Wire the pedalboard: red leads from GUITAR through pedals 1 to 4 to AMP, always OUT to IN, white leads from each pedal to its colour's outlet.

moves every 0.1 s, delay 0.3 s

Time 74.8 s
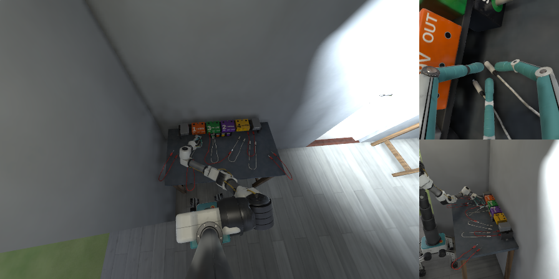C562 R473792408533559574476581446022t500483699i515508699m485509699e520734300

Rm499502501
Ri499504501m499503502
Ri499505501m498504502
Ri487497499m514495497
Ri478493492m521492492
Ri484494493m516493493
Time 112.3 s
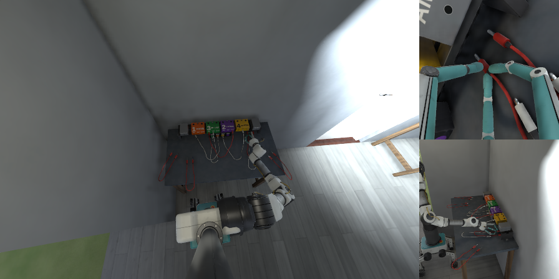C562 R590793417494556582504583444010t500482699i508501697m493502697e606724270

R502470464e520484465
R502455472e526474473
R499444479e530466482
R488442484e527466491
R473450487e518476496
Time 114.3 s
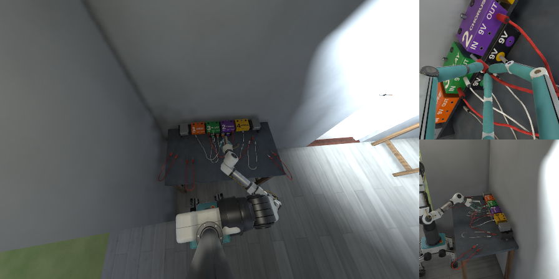C562 R520766392494555583504584445010t500482699i508502697m493502697e583741264

hold
hold
hold
R500502501500503500500
R500505503500506500500
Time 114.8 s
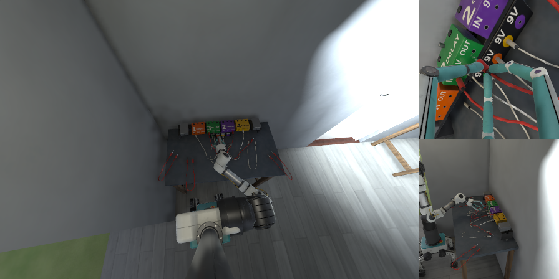C562 R516771396494555583504584445010t500482699i508502697m493502697e578743267

R499505503500506500500
hold
hold
hold
hold
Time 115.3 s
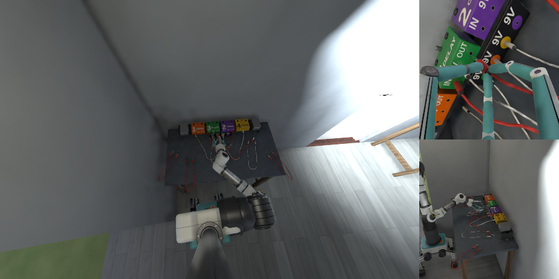C562 R517773397498555583501583445010t500482699i508502697m493502697e574744267

R499498502
R499497505
R499496507498500500500
R499495507496500499500
R499494506493500499500
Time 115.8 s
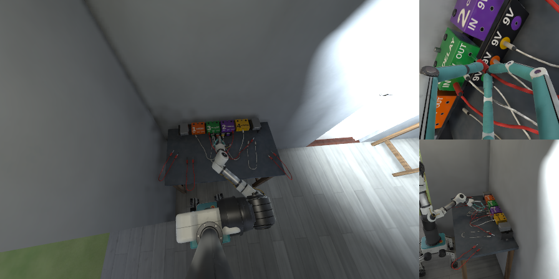C562 R517773398499555583501583445010t500482699i508502697m493502697e574744268

R499492506492500499500
hold
R499496501497500500500
hold
R499498499
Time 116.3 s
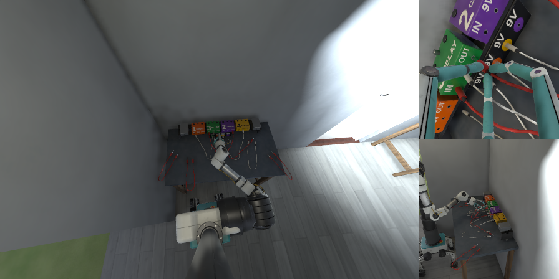C562 R517772400499562578502578438010t500482699i508502697m493502697e573743275

hold
hold
R499499500504500500500
R498500501509500500500
R498501503513500501500
R498502504514500501500
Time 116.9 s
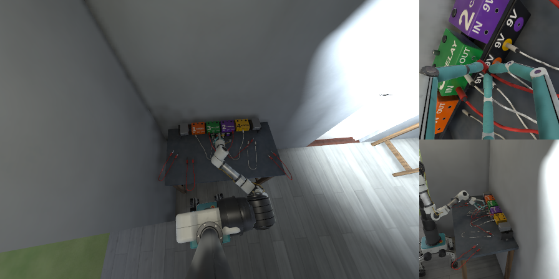C562 R517771401499562578501578438010t500482699i508502697m493502697e573743275

R498500507511500501500
R498499509507500501500e494502495
R499496512
R499495513502500500500
R499494514i486496495m512493495
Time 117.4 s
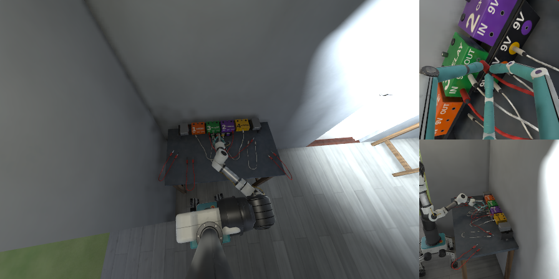C562 R516772403498549587500587451011t500482699i508504697m494505697e572744270

R499494514
Ri487496496
R500495506m512491495
hold
hold
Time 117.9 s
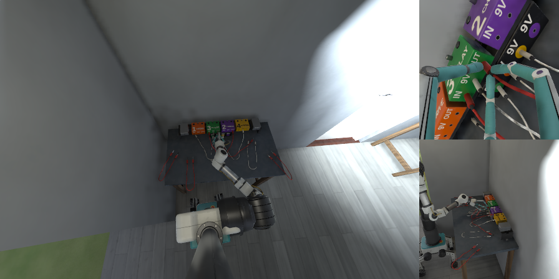C562 R516771407498548588500588452013t500482699i508506697m493507697e571744272

R500497503i508503502m490501503
R501497500i510504503m488502504
R501494496i511503503m487501504
R502491489i503501501m493501502
R509484483i498499499m498500500
R519481479500501500500i497499499m503500499
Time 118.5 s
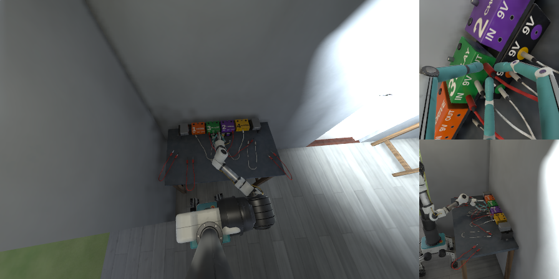C562 R516770407498547588500588453026t500482699i517510700m483509700e572744271

R535484478499502500500m505499499
R548491477498503500500e537489475
R557496478498504500500e541485472
R559498478499504500500e542482471
R559498478499504499500e542478471
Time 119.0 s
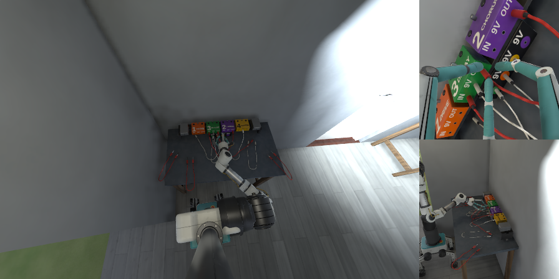C562 R528764398500548587499587452023t500482699i516509699m484509700e582741264

R559499478498504499500e541475470
R559498477498504499500
R559498477498504500500
R559499477499504500500
R557500478499504500500e530470469
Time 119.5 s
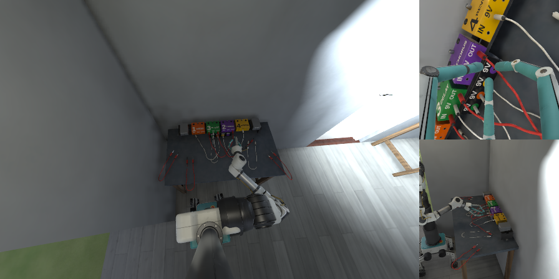C562 R557764388505551586496586449023t500482699i515509699m485508700e600732251

R553509480499504499500e520477469
R546520482499504499500e508486472
R530537488e492503478
R514549494e478518485
R503549498e473524491
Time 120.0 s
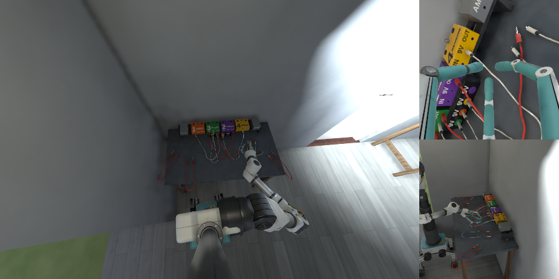C562 R581769379510553584494585448023t500482699i515509699m485508700e612720238

R499539499e476520495
R498523499e486511498
Re494504499
hold
hold
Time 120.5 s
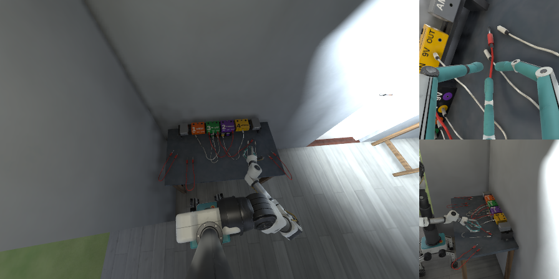C562 R583786378511553584493585448023t500482699i515509699m485508700e602727233

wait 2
R499508505
R499517509499500500500
R499521509
R499518506
hold
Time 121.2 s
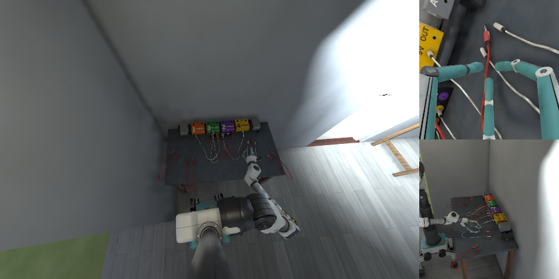C562 R584791380511553584493585447023t500482699i515509699m485508700e600729235

R499505500
Ri500504501m499504500
Rm499505501
Ri500506501m499506501
Ri484495497m515495497
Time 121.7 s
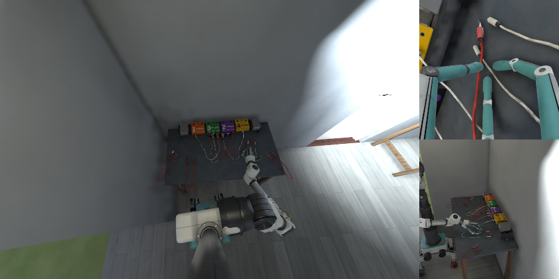C562 R584794382511553584493585447020t500482699i515505698m486505698e598731237

Ri481495497m519495497
Ri487497498m513497498
Ri490499498m510498498
Ri490499497
hold
hold
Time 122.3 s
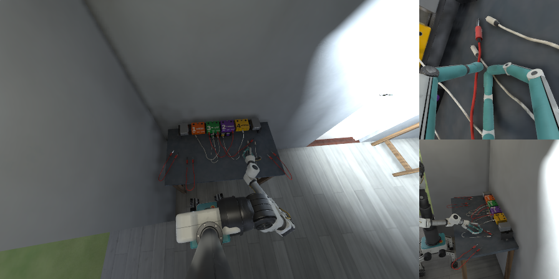C562 R584795381511553584493584447005t500482699i504500698m496500698e598731237

hold
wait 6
R500498492
R501498484500499500500
R502498475498498500500e508490479
R503497470497497500500e514484478
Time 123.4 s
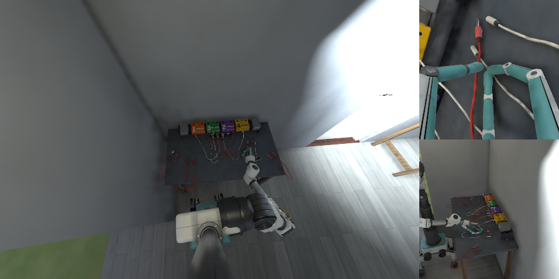C562 R584795381511554584493584447005t500482699i504500698m496500698e598731236

R503497468496496500500
R503497468496496500500
R503498471497496500500
R502498476498497500500m510499496
R500499485499498500500
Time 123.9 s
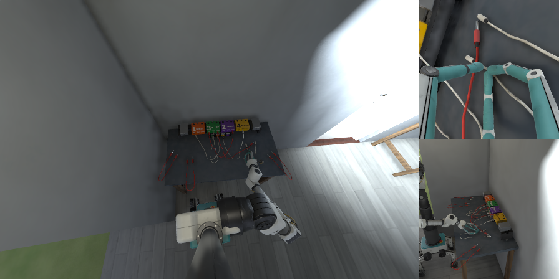C562 R585794368507557582496582443005t500482699i504500698m496500698e604724227

R500499493
hold
hold
hold
R499495500i512509501m488509501
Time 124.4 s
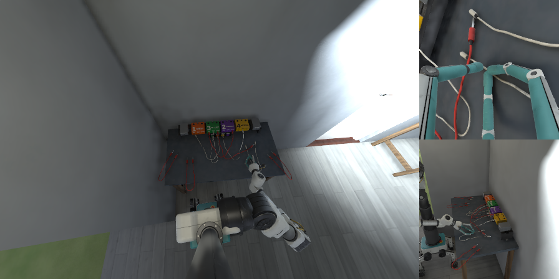C562 R585794362504559581497581441005t500482699i504500698m496500698e606720222

R500489500499500501500t500498500i513510501m487510501
R500479501498503504500m488508501
R500472503497506508500m495503501
R500473505495512514500
R500478506492518519500e516488517
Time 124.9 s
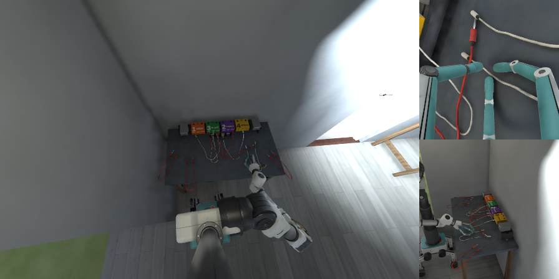C562 R586791362504560580495580441025t500480699i516510699m484509699e610717224

R500485509490522523500e509497520
R500490511490524524500e504503522
R501494513490525523500e500508524
R502496514490525521500e496512525
R501497516490526520500
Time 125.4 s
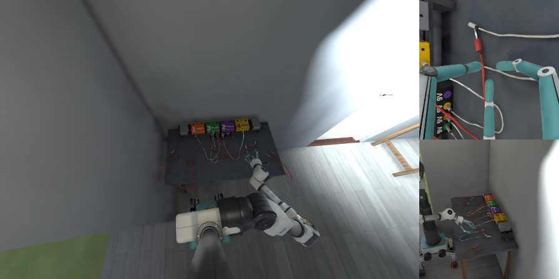C562 R586783365506571570452564440028t500480699i517510699m482510700e615713231

R501498516491527520500
R502498516491528519500
R502498515491528518500
R502498516491529517500
R502498516491530516500
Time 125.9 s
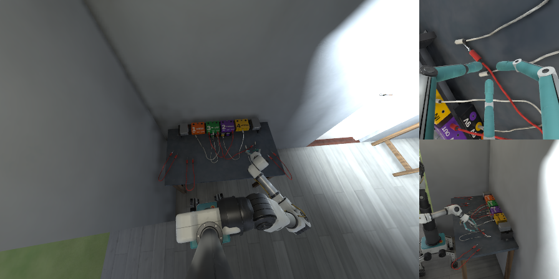C562 R588783370508581558418538458028t500480699i517510699m482510700e611721242

R502498516491530515500e473522536
R502498515492531513500
R501498515492531512500
R502498515492532511500
R502498516492532510500
